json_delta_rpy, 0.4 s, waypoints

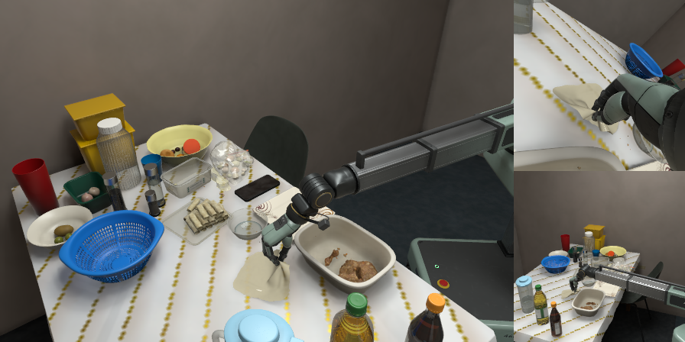R 877 463 810, 0 0 -100, 95 33 0, 0, tips 15 39 125, 24 51 125, 6 49 126, -10 43 56. Camera 822 1217 1614, 11 -82 -56, -99 -10 -5

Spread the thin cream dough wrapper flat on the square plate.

{"arm": {"position": {"x": 9.3, "y": -41.5, "z": 7.8}, "rotation": {"roll": -0.1, "pitch": -0.1, "yaw": 21.1}, "thumb": {"thumb_x": 1.1, "thumb_y": 15.4, "thumb_z": -5.1}, "index": {"index_x": -1.3, "index_y": -5.1, "index_z": -2.0}, "middle": {"middle_x": -0.4, "middle_y": -8.7, "middle_z": -4.4}, "ring": {"ring_x": 0.0, "ring_y": -0.6, "ring_z": 0.5}}}
